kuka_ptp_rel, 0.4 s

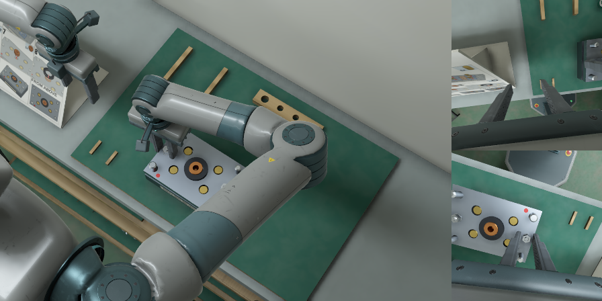R joints 76 14 -106 108 70 -77 -89, 463 17 81, 0 0 -100, -13 99 0, 28. L joints 80 52 -98 130 -105 83 -100, 447 236 174, 0 1 -100, 0 -100 -1, 68. Torso joints 829. Base. Camera -10 -527 1658, 32 25 -92, 57 -82 -3

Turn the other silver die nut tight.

R: PTP_REL {A1 3.71, A2 -1.48, A3 -4.65, A4 -0.27, A5 2.18, A6 4.34, A7 -39.35}
L: PTP_REL {A1 -0.04, A2 0.00, A3 -0.02, A4 -0.01, A5 -0.05, A6 -0.02, A7 0.00}
